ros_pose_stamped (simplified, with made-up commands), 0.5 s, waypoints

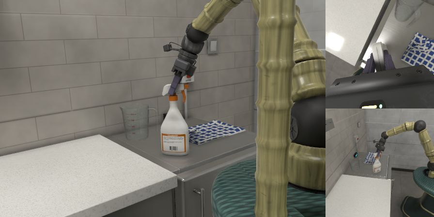R 603 192 243, 16 39 -90, 92 -38 0, 24. Camera -432 353 401, 97 -11 -21, -13 -99 -5
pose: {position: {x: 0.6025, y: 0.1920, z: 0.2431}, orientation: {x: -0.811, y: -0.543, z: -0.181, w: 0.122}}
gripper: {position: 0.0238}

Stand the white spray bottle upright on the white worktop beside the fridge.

pose: {position: {x: 0.5978, y: 0.2001, z: 0.2819}, orientation: {x: -0.811, y: -0.542, z: -0.181, w: 0.122}}
gripper: {position: 0.0001}
